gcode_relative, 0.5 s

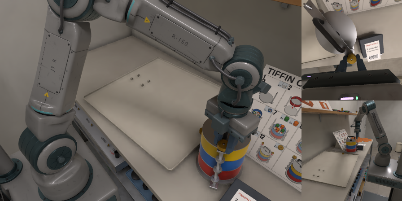R 409 -290 206, 0 0 -100, -5 -100 0, 27. Base. Camera 55 -482 668, 45 62 -64, 79 -62 -5

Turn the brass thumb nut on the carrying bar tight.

G91 G1 X-0.1 Y0.7 Z-0.4 A0.1 B0.6 C-61.5 S20.8
